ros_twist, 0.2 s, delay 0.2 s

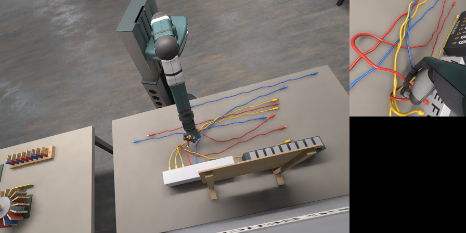R 273 -475 878, -44 -44 -78, 83 12 -54, 0, tips 18 36 107, 19 51 108, 7 45 62. Base. Camera 500 -801 2004, -28 37 -89, 95 27 -18

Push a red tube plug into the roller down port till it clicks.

twist: {linear: {x: 0.130, y: -0.041, z: -0.017}, angular: {x: 0.10, y: 0.20, z: 0.61}}
gripper: {position: 0.000}
thumb: {thumb_x: 0.005, thumb_y: 0.016, thumb_z: -0.010}
index: {index_x: 0.007, index_y: -0.015, index_z: -0.010}
middle: {middle_x: 0.000, middle_y: 0.000, middle_z: 0.000}
cmd_vel: {linear: {x: 0.000, y: 0.000}, angular: {z: 0.00}}
